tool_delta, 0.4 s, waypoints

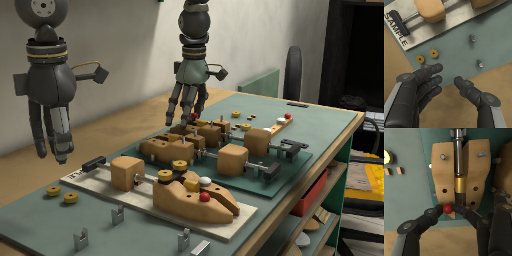R 7 350 1065, 0 100 0, -54 0 -84, 13, tips 0 -16 144, 23 85 143, 0 14 146, -23 80 145. L -221 281 664, 0 100 0, 49 0 -87, 20, tips 0 19 145, 23 -18 147, 0 -18 147, -23 -18 147. Base. Camera 1320, 0 34 94, 100 -1 0

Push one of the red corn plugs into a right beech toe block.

R500500500500500500501t500499500i500500500m500501500r500500500 L500500500500500500499t500500500i500500500m500500500r500500500 B500500500
